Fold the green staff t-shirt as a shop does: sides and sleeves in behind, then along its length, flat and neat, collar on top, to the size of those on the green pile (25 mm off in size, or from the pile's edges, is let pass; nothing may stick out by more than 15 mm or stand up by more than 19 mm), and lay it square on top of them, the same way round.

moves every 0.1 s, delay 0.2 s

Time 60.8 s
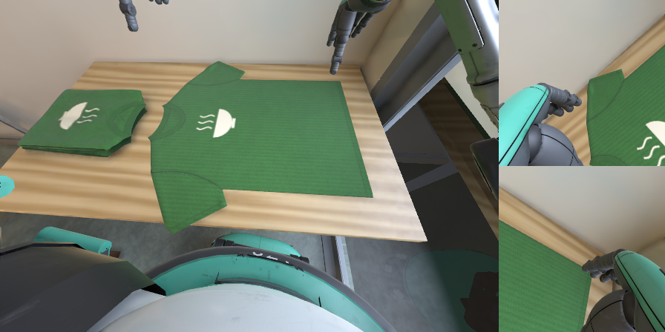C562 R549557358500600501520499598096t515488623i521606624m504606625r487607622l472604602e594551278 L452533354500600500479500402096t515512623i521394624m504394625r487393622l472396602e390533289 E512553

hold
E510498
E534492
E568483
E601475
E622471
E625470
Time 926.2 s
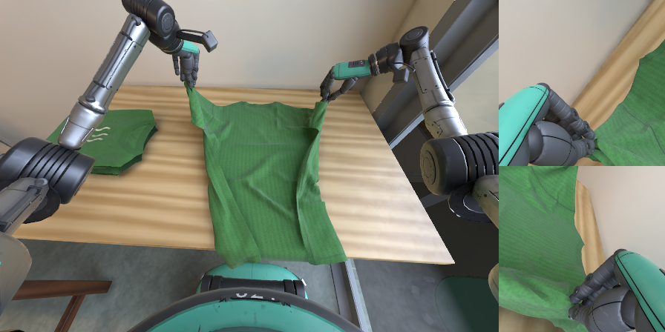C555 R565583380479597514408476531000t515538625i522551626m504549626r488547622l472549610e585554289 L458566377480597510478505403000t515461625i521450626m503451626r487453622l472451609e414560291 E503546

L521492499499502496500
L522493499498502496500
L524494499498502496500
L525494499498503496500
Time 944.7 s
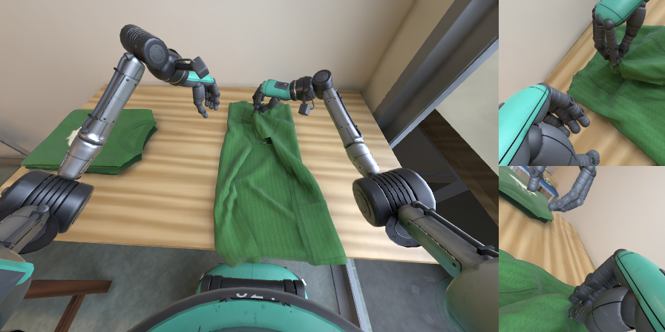C555 R507594379454586523418449527000t515538625i522551626m504550626r488547622l472549610e565575284 L470579358503600498454500411030t515476625i521431626m504431625r488431622l472429609e409571281 E503546

R500507500501500504500
R501508500501500504500
R501509500501500503500
R501509500502500503500
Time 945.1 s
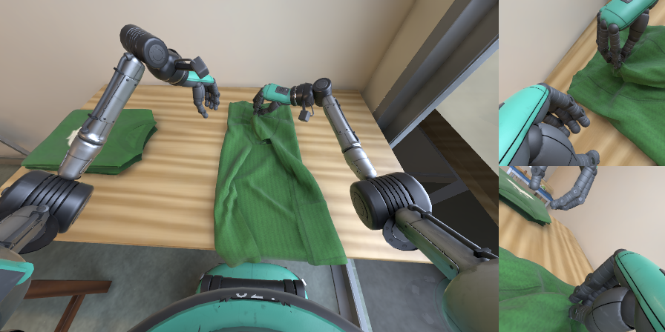C555 R507597379449583524421444526000t515538625i522551626m504550626r488547622l472549610e564576283 L470579358503600498454500411030t515476625i521431626m504431625r488431622l472429609e409571281 E503546

R502509500502500503500
R502508500501500503500
R502507500
R502507499500500502500
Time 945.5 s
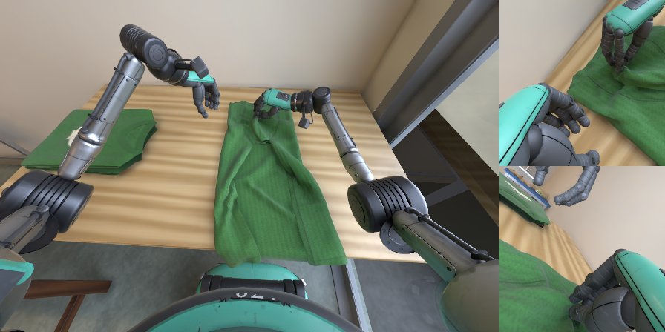C555 R507600380446580525424440525000t515538625i522551626m504550626r488547622l472549610e563577282 L470579358503600498454500411030t515476625i521431626m504431625r488431622l472429609e409571281 E503546

R501505499
hold
R500501500i496473486
hold
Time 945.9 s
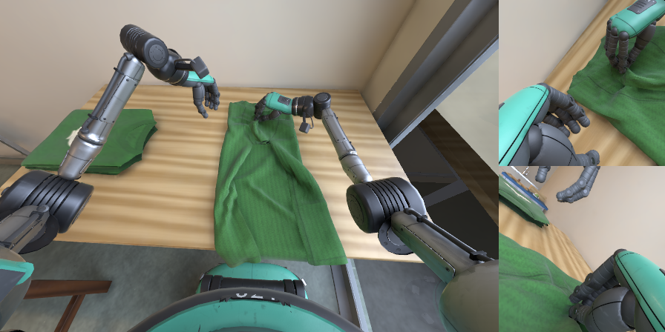C555 R508603379444579525425439525000t515538625i522551626m504550626r488547622l472549610e563577282 L470579358503600498454500411030t515476625i521431626m504431625r488431622l472429609e409571281 E503546

hold
hold
R498499500499500496500t506544474i496474486m501487492
R496499501497500491500t504531484i498486493m501496495r499507501l498506501
R495498502496500487500t501503496i499507499m500511498r499517501l498516501
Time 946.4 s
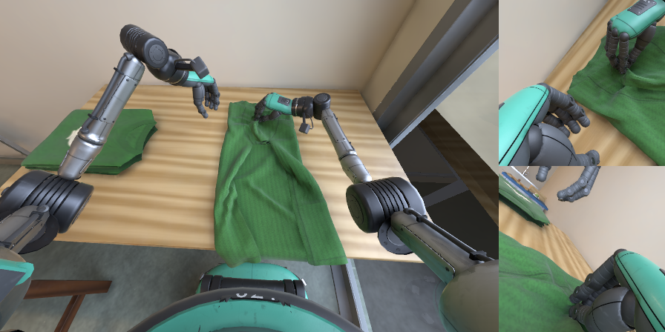C555 R508603379445580525424440525000t515538625i522551626m504550626r488547622l472549610e563577282 L470579358503600498454500411030t515476625i521431626m504431625r488431622l472429609e409571281 E503546

R495497502496500486500t500481500i500523500m499523500r499526500l500528500
R494498502496500486500t500476500i499522500m499520500r500519500l501522499
R494498502495500486500t500476501i499520499m500518500r501509499
R494499501495500486500t500490500i499507499m500507500r501506499l501505499
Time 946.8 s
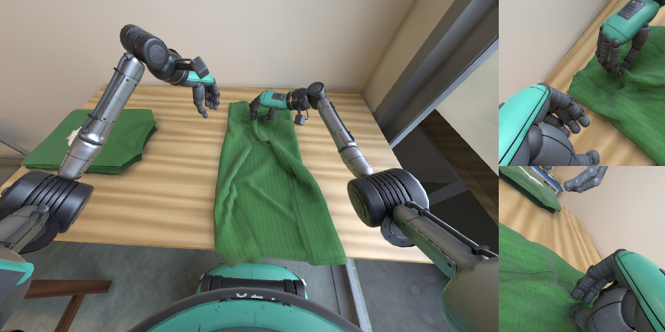C555 R506603380461590520414457528028t515526624i522569626m504569626r486570622l471574610e563573285 L470579358503600498454500411030t515476625i521431626m504431625r488431622l472429609e409571281 E503546

R494499501495500486500m500503500
R494500502496500487500
R495500502496500488500t500501500
R495501502497500489500
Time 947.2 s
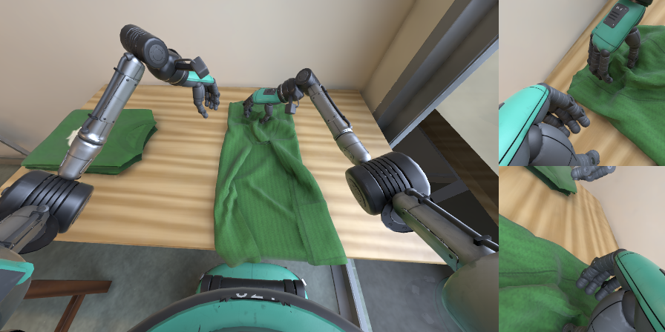C555 R504603381480597514408476531045t515516624i521577625m504576625r487576622l472579609e560566290 L470579358503600498454500411030t515476625i521431626m504431625r488431622l472429609e409571281 E503546

R495500502497500490500
R495500501497500492500
R495500501498500493500
R496501501499500495500
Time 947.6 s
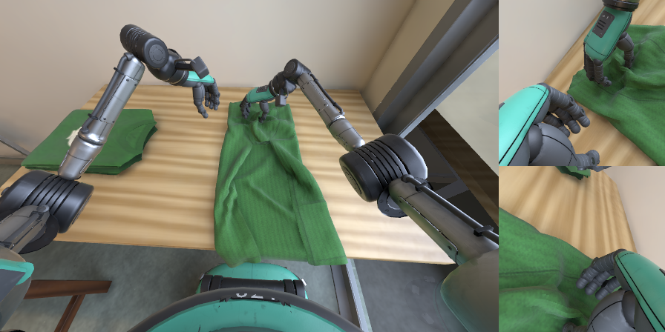C555 R503604381493599509406491531044t515517624i521576625m504576625r487576621l472579609e555560293 L470579358503600498454500411030t515476625i521431626m504431625r488431622l472429609e409571281 E503546

R496500501499500497500e495489504
Re498492502
hold
R500500499500500500500
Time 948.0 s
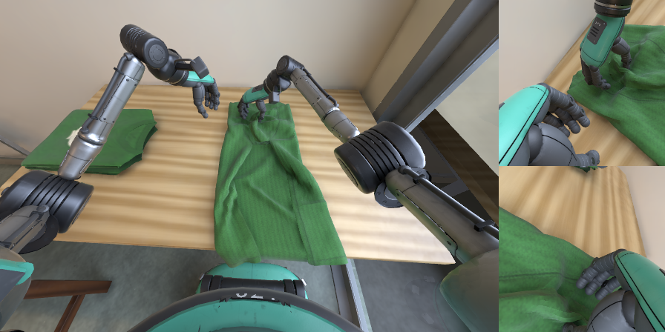C555 R501604382499600507405496532044t515517624i521576625m504576625r487576621l472579609e552556294 L470579358503600498454500411030t515476625i521431626m504431625r488431622l472429609e409571281 E503546

hold
R500499500
hold
hold
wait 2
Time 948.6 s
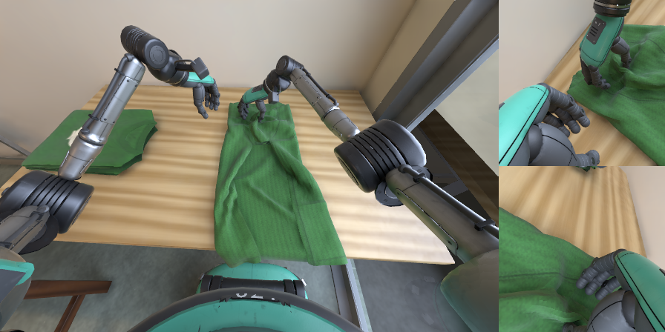C555 R501604382499600507405496532044t515517624i521576625m504576625r487576621l472579609e552556294 L470580358503600498454500411030t515476625i521431626m504431625r488431622l472429609e409571281 E503546

hold
R500498500
R500495500500500501500
R500493500500501502500
R501493499
R501493499501502502500
R501491500501502502500
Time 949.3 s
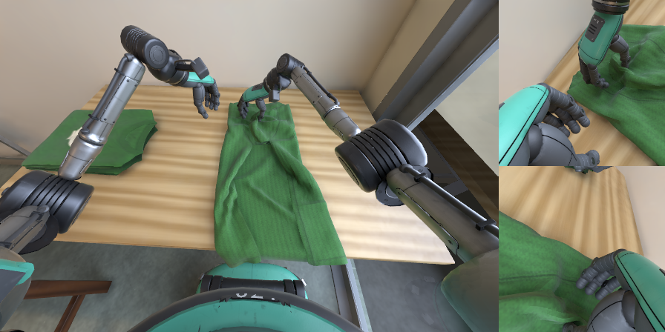C555 R501603382497600507406495532044t515517624i521576625m504576625r487576621l472579609e553556294 L470580358503600498454500411030t515476625i521431626m504431625r488431622l472429609e409571281 E503546

R500491500500503502500
R500490499500503502500
R500491499500503501500
R501490499499503501500
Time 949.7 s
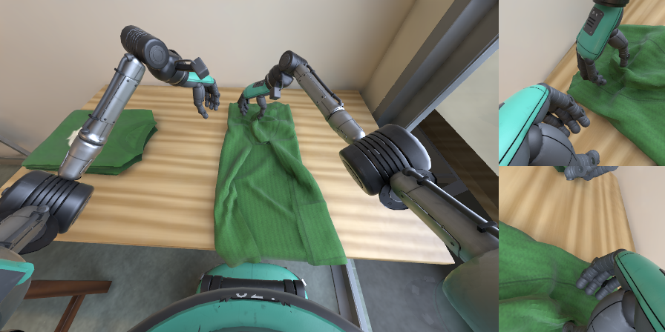C555 R501599382495600508407492535044t515517624i521576625m504576625r487576621l472579609e556558294 L470580358503600498454500411030t515476625i521431626m504431625r488431622l472429609e409571281 E503546

R502490499499504501500
R504490498499505501500
R506490498499506500500
R509490497499507500500
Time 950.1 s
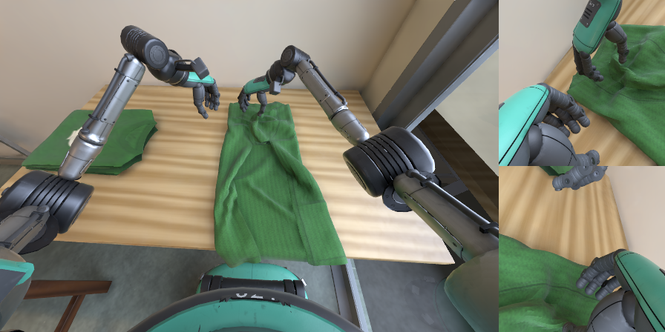C555 R502595381494599508409491540044t515517624i521576625m504576625r487576621l472579609e558559293 L470580358503600498454500411030t515476625i521431626m504431625r488431622l472429609e409571281 E503546

R512490496499508500500
R515490496499508500500
R517490496499509500500
R520490495499510500500
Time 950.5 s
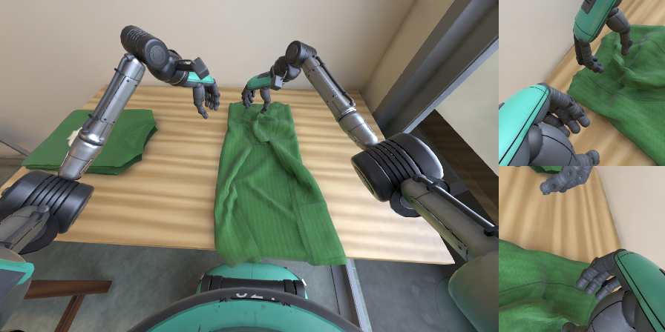C555 R506591380494600507414491550044t515517624i521576625m504576625r487576621l472579609e564562291 L470580358503600498454500411030t515476625i521431626m504431625r488431622l472429609e409571281 E503546

R522490494499511501500
R524491494498511501500
R526491494498511500500
R527491494498512500500
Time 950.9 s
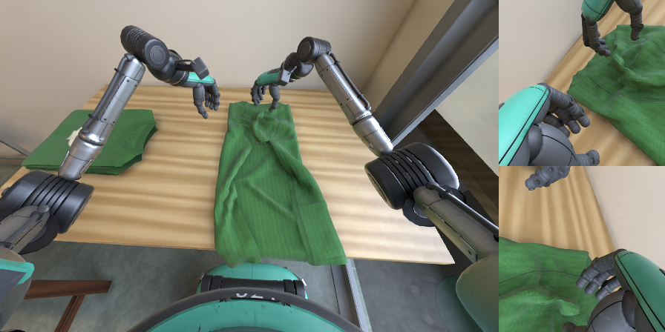C555 R514587378494600507422491562044t515517624i521576625m504576625r487576621l472579609e572565288 L470580358503600498454500411030t515476625i521431626m504431625r488431622l472429609e409571281 E503546

R528491494498512500500
R528492493498512500500e521502491
R528493493499512500500
R528494493498512500500
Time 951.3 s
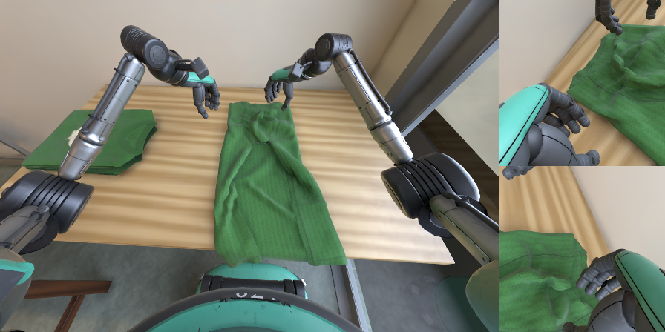C555 R526584376495600505433493574044t515517624i521576625m504576625r487576621l472579609e580567285 L470580358503600498454500411030t515476625i521431626m504431625r488431622l472429609e409571281 E503546

R528494494498512500500
R527493494498512500500
R525494494498511500500
R523496494498510500500
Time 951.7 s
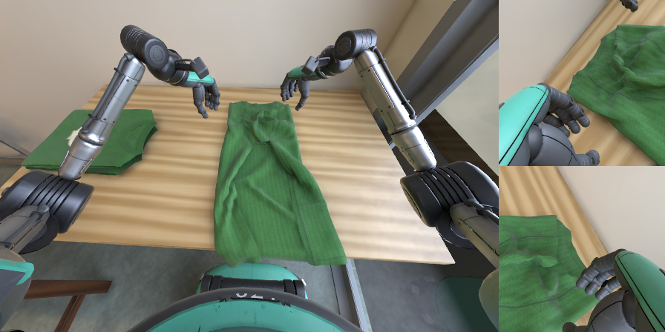C555 R537581373495600504447495585044t515517624i521576625m504576625r487576621l472579609e587568281 L470579358503600498454500411030t515476625i521431626m504431625r488431622l472429609e409571281 E503546

R521496495499509500500
R518496496499507500500
R511498498499504500500
hold
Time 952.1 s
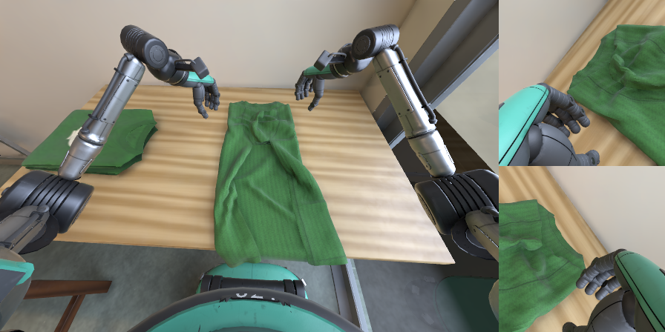C555 R546579371495600502459496591044t515517624i521576625m504576625r487576621l472579609e591568278 L470580358503600498454500411030t515476625i521431626m504431625r488431622l472429609e409571281 E503546

hold
hold
L505501503500498500500t500502500i500498500m500498500r500498500l500497500
L510503506500496500500t500508500i500492500m500492500r500492500l500492500
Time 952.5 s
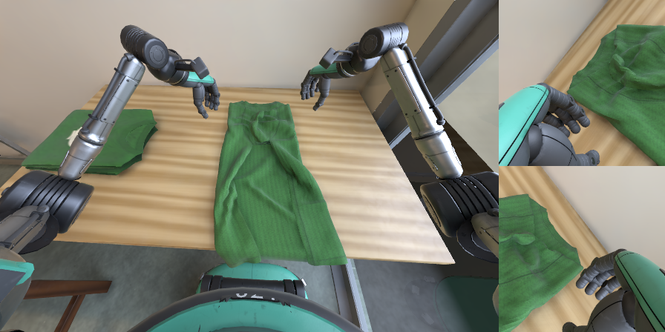C555 R548579370495600502462497592044t515517624i521576625m504576625r487576621l472579609e592568278 L470580358503600498454500411030t515476625i521431626m504431625r488431622l472429609e409571281 E503546

L515504509500495500500i500492500m500492500r500491500l500491500
L516505510500494500500t500506500m500494500
L518505511500494500500
L519506511501493500500
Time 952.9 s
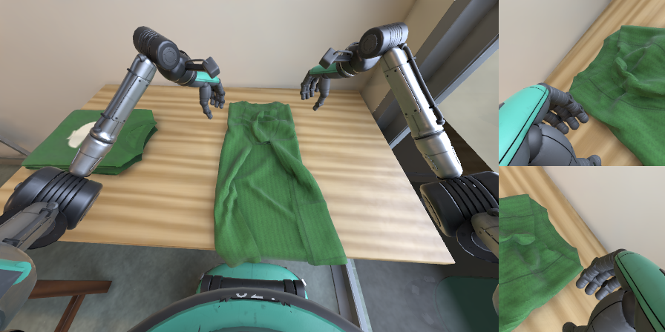C555 R548579370495600502462497592044t515517624i521576625m504576625r487576621l472579609e591568278 L475581362503600498460500408045t515483625i521423626m504423625r488422622l472420609e414571284 E503546

L519507512501493500500
L520508512500493500500
L520508512500493500500
L520509511501493500500
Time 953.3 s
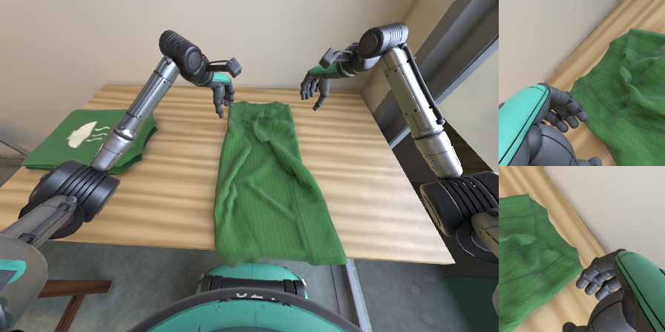C555 R548579370495600502461497592044t515517624i521576625m504576625r487576621l472579609e592568278 L483584367503600499469500405046t515484625i521422626m504422626r488421622l472420609e422571287 E503546

L519509511501493500500
L519510511500493500500
L518510510500493500500
L517511509501493500500
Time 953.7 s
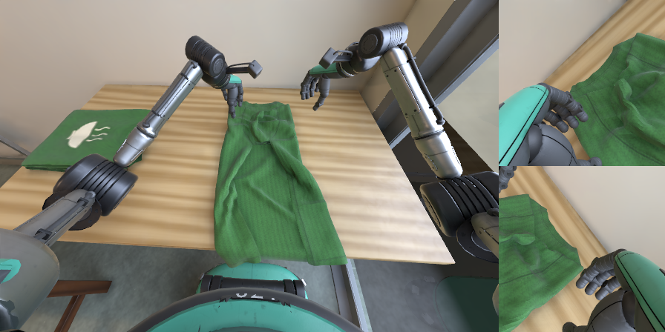C555 R548579370495600502461497592044t515517624i521576625m504576625r487576621l472579609e592568278 L491588372503600499479500402046t515484625i521422626m504422626r488421622l472420609e430571290 E503546

L515511507501494500500
L513512506500495500500
L512511505500495500500
L512512504500495500500
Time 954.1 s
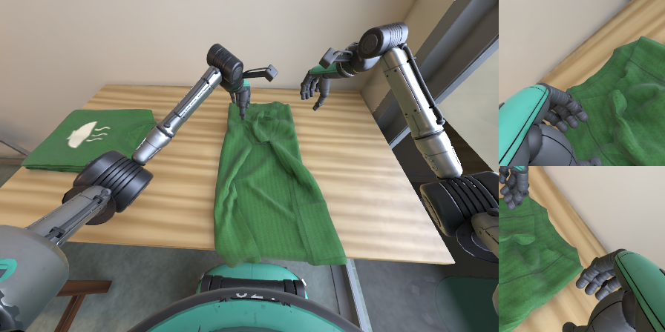C555 R548579370495600502461497592044t515517624i521576625m504576625r487576621l472579609e591568278 L498593375503600499488500401046t515484625i521422626m504422626r488421622l472420609e437571292 E503546

L511513503501496500500
L509514503501497500500
L507513502500497500500
L505512501500498500500
